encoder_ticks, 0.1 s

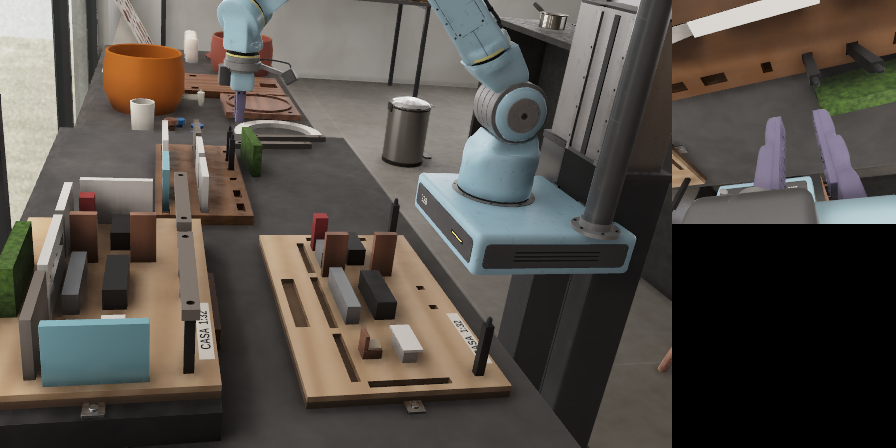R joints 1 34 -16 100 -2 56 -37, 567 -110 141, 0 1 -100, -1 -100 -1, 22. Torso joints 498. Base. Camera 719 1223 508, -24 -89 -40, -97 22 11
2064,2439,1869,3182,2021,2681,1624,22,498,0,0,2048

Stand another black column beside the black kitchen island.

2094,2466,1876,3163,2030,2668,1603,22,498,0,0,2048
